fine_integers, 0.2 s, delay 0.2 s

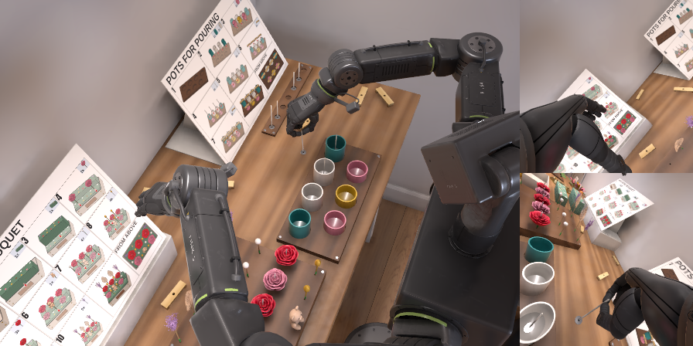R 457 -300 937, 5 4 -100, 73 68 6, 0, tips 15 32 90, 16 44 92, 6 36 61, -8 33 55, -18 33 49. L 541 118 1132, 0 0 -100, -99 17 0, 81, tips 13 10 103, 18 -89 104, 3 -90 105, -11 -90 102, -24 -88 86. Base. Camera 148 532 1993, 27 -53 -81, -91 -41 -4
45725,-30001,93725,12461,28476,816,0,1457,3217,9013,1575,4425,9191,562,3625,6070,-806,3345,5458,-1794,3300,4913,54088,11776,113241,-20218,24027,60,8060,1267,1035,10330,1774,-8906,10425,334,-8956,10524,-1054,-9010,10210,-2366,-8789,8573,0,0,0

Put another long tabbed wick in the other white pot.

39809,-21423,95127,10941,29130,1307,0,1460,3267,9047,1584,4386,9163,554,3625,6062,-810,3352,5492,-1780,3300,4902,54093,11769,113245,-20218,24024,47,8060,1267,1035,10330,1774,-8906,10425,334,-8956,10524,-1054,-9010,10210,-2366,-8789,8573,-2,2,0
